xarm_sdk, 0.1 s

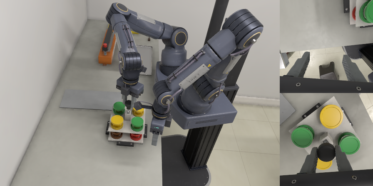R 371 118 181, 0 0 -100, -69 73 1, 33. L 303 321 182, 0 0 -100, -47 -88 0, 66. Base. Camera 587 934 962, -23 -73 -65, -97 24 8
right.set_servo_cartesian([371.2, 118.3, 180.7, 179.7, 0.0, -136.5])
right.set_gripper_position(258)
left.set_servo_cartesian([303.4, 321.2, 181.9, 179.9, 0.1, -28.2])
left.set_gripper_position(511)
base.move(0.0, 0.0, 0.0)

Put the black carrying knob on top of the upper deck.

right.set_servo_cartesian([371.3, 118.4, 180.9, 179.7, -0.1, -136.3])
right.set_gripper_position(185)
left.set_servo_cartesian([303.5, 321.2, 181.8, 179.9, 0.1, -28.2])
